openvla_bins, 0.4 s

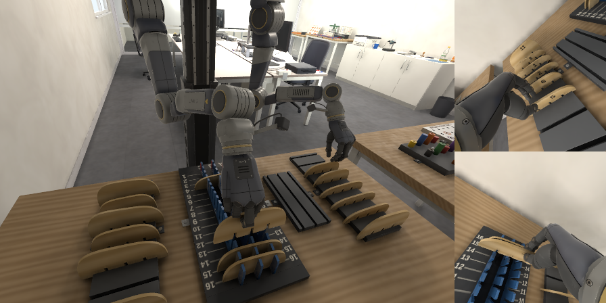R 42 137 437, -3 82 57, 19 56 -81, 1, tips 14 37 125, 24 51 126, 6 54 124, -10 43 56, -22 41 51. L 403 19 789, -5 84 54, -29 -53 80, 14, tips 15 -32 125, 23 -61 125, 6 -62 126, -10 -40 66, -22 -39 59. Base. Camera 517, 6 -81 -58

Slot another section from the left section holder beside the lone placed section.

126 152 145 128 128 128 0 128 128 128 128 128 128 128 128 128 128 128 128 128 128 128 128 138 134 128 128 128 39 128 128 128 128 128 128 128 128 128 128 128 128 128 128 128 128 128 128
